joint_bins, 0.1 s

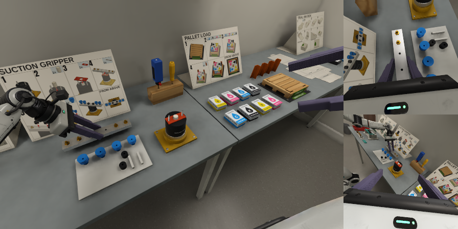R joints -25 58 75 114 -59 96 -45, 331 -407 333, 58 63 -51, 79 -59 18, 128. L joints 61 24 -48 56 -100 80 -61, 620 124 46, 9 -54 -84, -99 -17 0, 42. Torso joints 347. Base. Camera 148 -27 520, 68 -24 -69, -34 -94 0

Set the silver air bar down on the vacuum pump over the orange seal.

128 128 128 128 128 128 128 255 131 126 127 137 127 131 140 63 128 128 128 128
